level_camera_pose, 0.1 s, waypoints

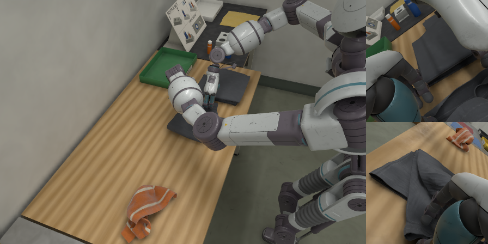R 150 1098 1270, -1 100 0, -36 0 -93, 25, tips 21 35 153, 30 80 154, 6 81 154. L 26 1096 1318, 0 100 1, -36 1 -93, 25, tips 22 -35 153, 30 -81 154, 6 -81 155. Base. Camera 1136, 0 70 71, 100 0 0
R537775567499600500464500407025t500500500i500500500m500500500 L506774580500600501464501407025t500500500i500500500m500500500 B500500500

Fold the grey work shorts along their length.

R538772568500600501464501407025m500502500 L507772581500600501464501407025
